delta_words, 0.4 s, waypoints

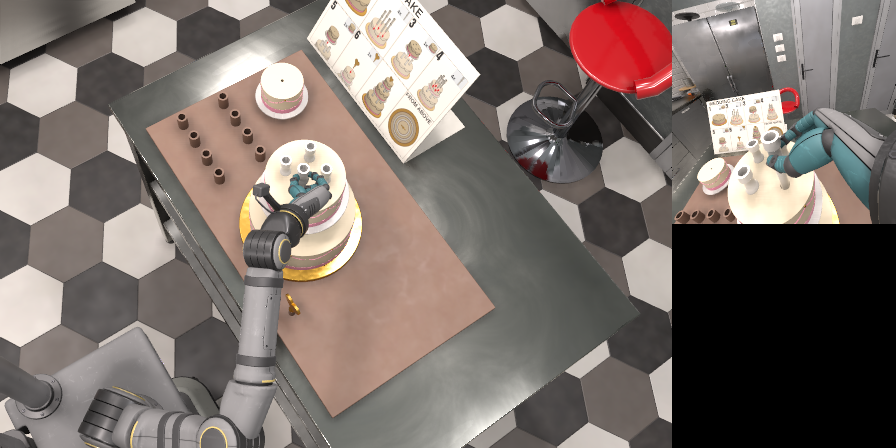R 44 1224 594, -20 58 79, 97 2 24, 6, tips 14 25 104, 14 50 106, 6 37 53. Base. Camera 1570, 8 92 38, 100 -8 0

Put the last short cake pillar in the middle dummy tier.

R right 2 down 54 tipaway 0 close 6t501510497i501491497m500500500 B500500500
